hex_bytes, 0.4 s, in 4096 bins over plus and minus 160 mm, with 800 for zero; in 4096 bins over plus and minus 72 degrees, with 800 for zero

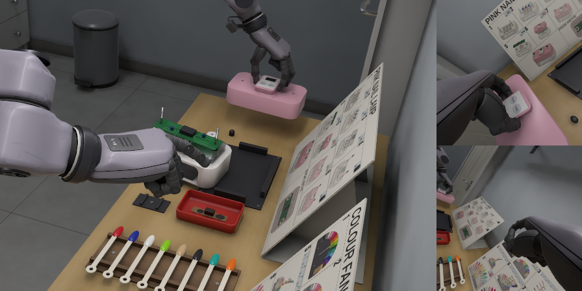R -22 467 621, 44 88 20, 79 -48 37, 0, tips 32 78 95, 26 110 122, 5 41 64, -11 37 59, -27 36 54. L 189 637 1336, -1 100 0, -93 -1 36, 46, tips 14 -17 125, 23 -77 125, 5 -77 126, -12 -43 56, -28 -40 51. Base. Camera 759, 5 53 85, 100 -10 0

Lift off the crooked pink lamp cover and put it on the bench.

800800800800800800FFF8008008008008008008008008008008008008008008007957C9A118008017D8ADB800800800800800800800800800800800800800800800800800800
